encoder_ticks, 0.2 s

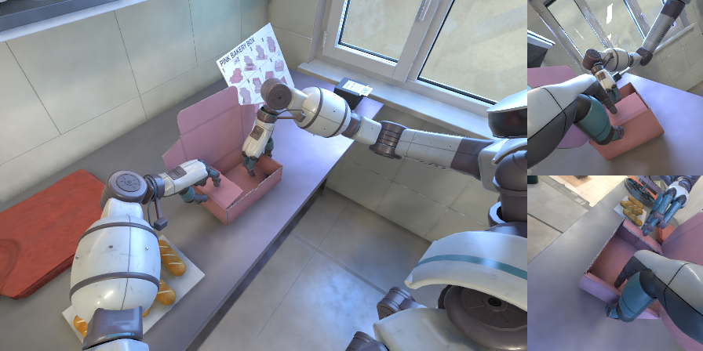R joints 90 23 -47 94 75 -93 -39, 731 7 28, 2 -14 -99, -8 99 -15, 26, tips 22 26 153, 22 91 155, 9 54 93. L joints 94 62 -61 95 136 -61 -72, 714 224 91, 3 -47 -88, -6 88 -47, 19, tips 21 -31 153, 23 -85 155, 9 -55 93. Torso joints 290. Camera 238 505 738, 47 -49 -73, -69 -72 4
3072,2305,1509,3116,2898,990,1605,26,22,26,153,22,91,155,9,54,93,3122,2752,1355,3133,3591,1351,1226,19,21,-31,153,23,-85,155,9,-55,93,290

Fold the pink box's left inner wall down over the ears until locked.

3070,2301,1496,3108,2886,991,1603,38,22,25,153,20,114,155,8,55,94,3121,2749,1354,3128,3590,1350,1225,18,21,-33,153,22,-86,155,9,-55,93,289
